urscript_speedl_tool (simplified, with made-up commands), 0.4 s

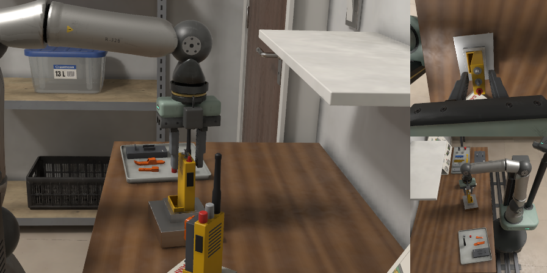R -22 384 1013, -1 100 0, 97 1 26, 36. Base. Camera 527, 1 31 95, 100 -3 0

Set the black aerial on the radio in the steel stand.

speedl(in_tool([0.029, 0.005, -0.087, 0.00, 0.00, 0.00]), a=5)
rq_move(171)
set_base([0.000, 0.000, 0.000])
